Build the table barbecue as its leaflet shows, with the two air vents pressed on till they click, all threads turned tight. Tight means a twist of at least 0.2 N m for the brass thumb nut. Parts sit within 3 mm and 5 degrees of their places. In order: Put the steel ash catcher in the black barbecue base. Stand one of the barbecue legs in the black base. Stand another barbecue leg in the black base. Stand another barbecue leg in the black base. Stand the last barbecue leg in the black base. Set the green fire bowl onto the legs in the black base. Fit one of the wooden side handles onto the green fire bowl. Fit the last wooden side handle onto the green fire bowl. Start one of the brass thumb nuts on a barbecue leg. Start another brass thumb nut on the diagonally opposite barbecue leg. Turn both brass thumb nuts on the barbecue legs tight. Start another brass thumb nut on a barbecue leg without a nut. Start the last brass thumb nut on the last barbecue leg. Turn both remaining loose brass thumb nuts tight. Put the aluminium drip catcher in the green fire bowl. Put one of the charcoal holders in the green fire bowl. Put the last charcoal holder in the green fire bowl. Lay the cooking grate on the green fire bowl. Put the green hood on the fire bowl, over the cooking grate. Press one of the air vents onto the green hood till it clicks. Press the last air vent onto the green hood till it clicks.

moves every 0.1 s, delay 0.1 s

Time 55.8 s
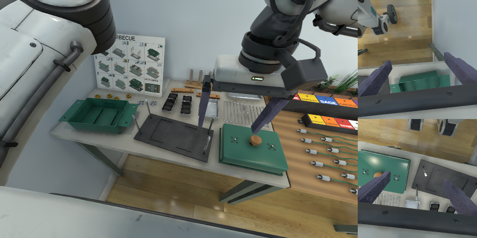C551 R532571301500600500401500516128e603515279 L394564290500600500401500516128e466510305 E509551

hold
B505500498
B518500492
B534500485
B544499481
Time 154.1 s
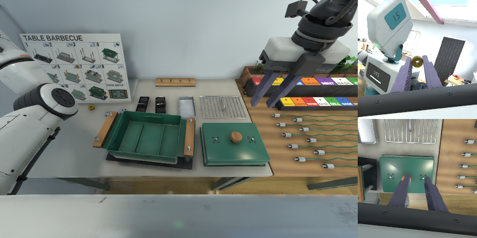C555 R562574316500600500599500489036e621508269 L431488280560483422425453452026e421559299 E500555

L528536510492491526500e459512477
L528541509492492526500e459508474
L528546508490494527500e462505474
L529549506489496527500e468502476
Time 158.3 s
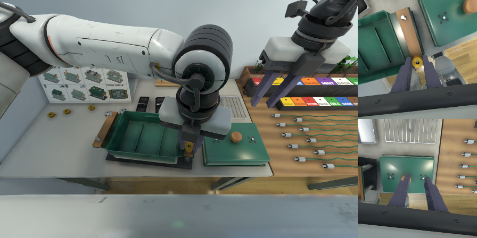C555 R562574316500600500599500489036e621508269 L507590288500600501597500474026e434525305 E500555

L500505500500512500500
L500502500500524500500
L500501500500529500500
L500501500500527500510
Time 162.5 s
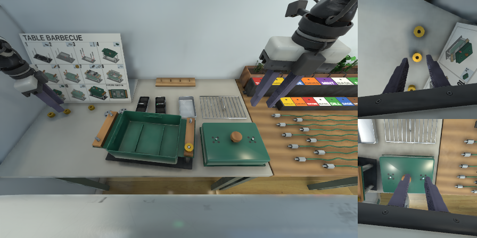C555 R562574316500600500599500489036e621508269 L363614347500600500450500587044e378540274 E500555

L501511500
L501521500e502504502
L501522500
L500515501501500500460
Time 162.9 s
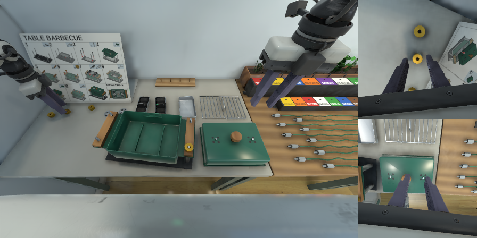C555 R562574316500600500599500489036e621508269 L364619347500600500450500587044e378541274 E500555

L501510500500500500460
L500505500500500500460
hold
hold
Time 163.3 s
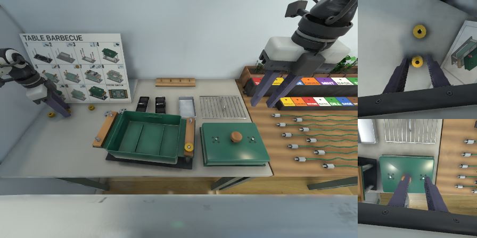C555 R562574316500600500599500489036e621508269 L364624347500600500450500587044e378543275 E500555

L500499500500500500471
hold
hold
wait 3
L508488498500502500500
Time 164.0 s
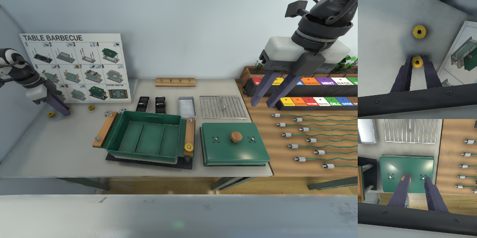C555 R562574316500600500599500489036e621508269 L364624347500600500450500587026e378543275 E500555

L517477494500505500500
L530472489500509500500
L541472485500512499500
L548472483499514499500
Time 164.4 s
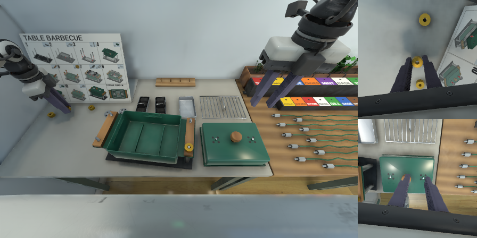C555 R562574316500600500599500489036e621508269 L374615344499600501459499591026e375539270 E500555

L550473481499515499500
L550474482499515499500
L550475482499515499500
L551476482499515499500
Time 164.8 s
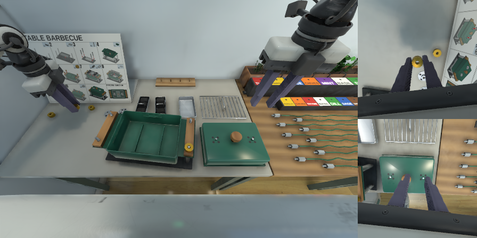C555 R562574316500600500599500489036e621508269 L395603336499600501481499598026e371535264 E500555

L551476482499515499500
L551477481499515499500e506491510
L551478482499515500500e508489513
L551479482500515500500
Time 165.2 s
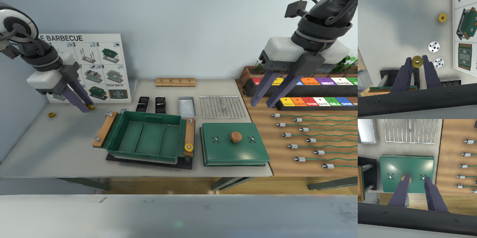C555 R562574316500600500599500489036e621508269 L417593328499600501503499600026e372533267 E500555

L550481482499515499500
L542487485499513499500
L531494489499509499500
L516498494500505499500
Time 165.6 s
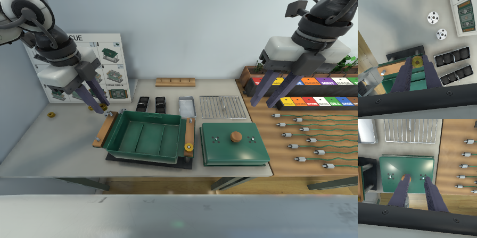C555 R562574316500600500599500489036e621508269 L436586321499600500524500597026e378529274 E500555

L505499499
hold
L500500500
L500501500
L500505499
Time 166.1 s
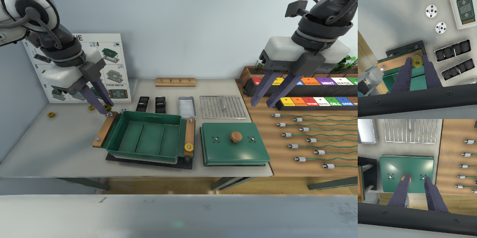C555 R562574316500600500599500489036e621508269 L439585320500600500526500596026e379529276 E500555

L500509499
L499511500
L499511500
hold
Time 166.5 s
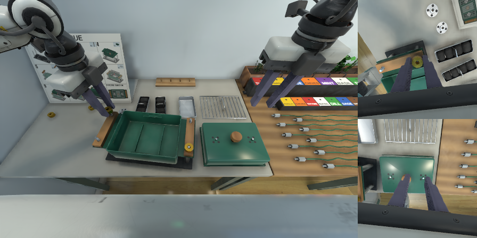C555 R562574316500600500599500489036e621508269 L439589320500600500526500596026e379530276 E500555

hold
L500500500
hold
R499500500500498500508
R495501498500488500500
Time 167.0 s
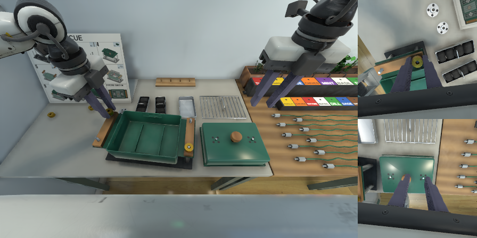C555 R562574316500600500599500489036e621508269 L439590320500600500526500596026e378531275 E500555

R490501495500477500500
R486502493500466500500
R484503491500459500500e495500507
R483503491500457500500e494498507
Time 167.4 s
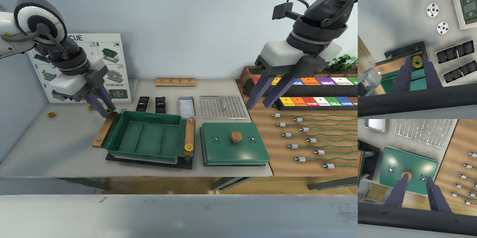C555 R558574314500600500598500522044e620509271 L439590320500600500526500597026e378531275 E500555

R482502491500457500500
R482502491500456500500
R483503491499456501500
R482503491499456501500e493501509
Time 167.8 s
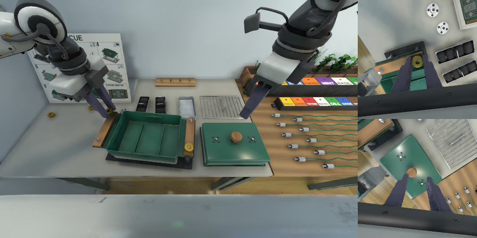C555 R551575310501600501564499577044e617508275 L439590320500600500526500597026e378531275 E500555

R482503491500456500500e491500510
R482503491500456500500e492501510
R483503491500456500500e490502511
R483503491500457501500e490503511
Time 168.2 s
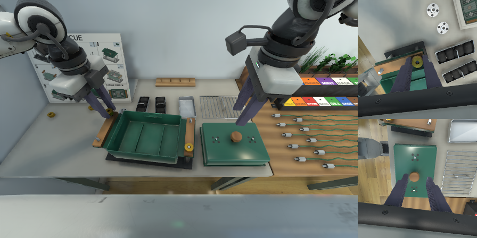C555 R543577306500600500502500600044e613509280 L439590320500600500526500596026e379531275 E500555

R482503491500457501500e490504511
R482503491500456500500e488503512
R483503491500456500500e487504512
R483503491499456500500e487504512
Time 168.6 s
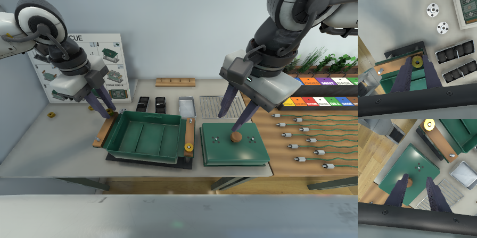C555 R535578302500600501440500580044e608510285 L439590320500600500526500596026e378531275 E500555

R483504491499456500500e486504512
R482504491500456500500e486505512
R482504491500457501500e485504511
R482503491500457501500e485505511
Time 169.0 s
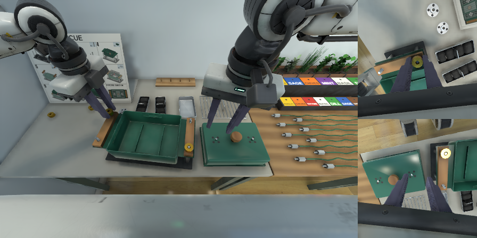C555 R527580298500600500403500525044e602512290 L439590320500600500526500597026e378531275 E500555

R483504491500456500500e484507512
R483504491500456500500e482508512
R482504491500456500500e483506511
R482505491500456500500e482507511
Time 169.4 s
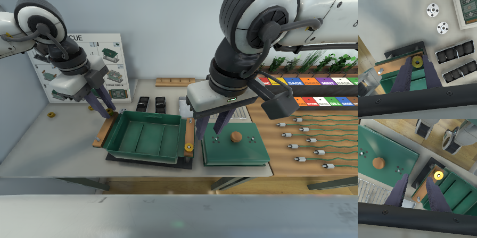C555 R520581294500600500408500460044e595515295 L439590320500600500526500597026e379531275 E500555

R483505491500456500500e482507510
R483506491500457500500e482507509
R483507491500459501500
R486508493500466501500
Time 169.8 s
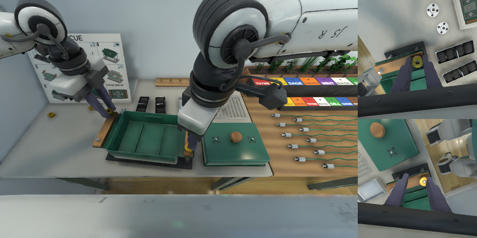C555 R512584290500600500453500412044e586518300 L439590320500600500526500596026e378531275 E500555

R490510495500475500500
R495515498500486500500
R498517499
R500511500
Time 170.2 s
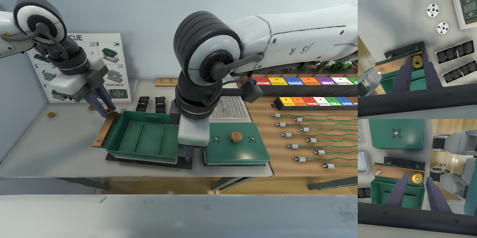C555 R507588288500600500490500401044e581522302 L439590320500600500526500596026e379531275 E500555

hold
hold
hold
R501500500 L500504500
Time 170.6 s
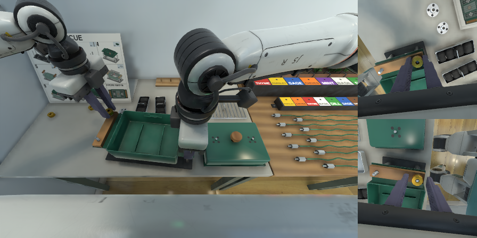C555 R507591288500600500490500400044e581524302 L439590320500600500526500596026e378531275 E500555

R501501500500500500477 L500507500
hold
L500501500
hold
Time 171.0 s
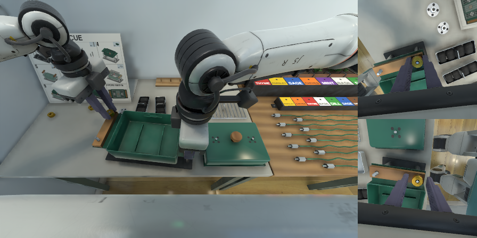C555 R508591288500600500490500400033e581524302 L439592320500600500526500596026e378531275 E500555

hold
hold
R500500500500504500495 L500501500500504500500
R500500500500524500500 L500501500500522500500
